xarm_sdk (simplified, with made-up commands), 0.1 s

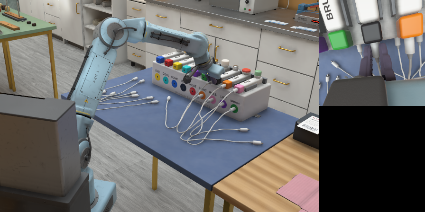R 589 -368 138, 44 -28 -85, -55 -84 0, 12. Camera -834 -489 706, 88 20 -44, 24 -97 2
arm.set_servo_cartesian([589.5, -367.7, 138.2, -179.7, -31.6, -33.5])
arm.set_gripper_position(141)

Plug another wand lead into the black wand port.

arm.set_servo_cartesian([590.3, -366.8, 138.2, -179.8, -32.5, -33.1])
arm.set_gripper_position(0)
